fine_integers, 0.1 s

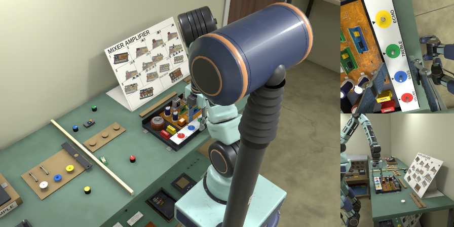R 361 -247 896, 0 0 -100, -100 0 0, 53. Base. Camera -273 573 1904, 51 -53 -68, -72 -70 1
36138,-24675,89612,22244,-22172,73,5290,0,0,0

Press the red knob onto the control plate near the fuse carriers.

36123,-24673,89620,22240,-22172,71,5291,-1,-17,-1
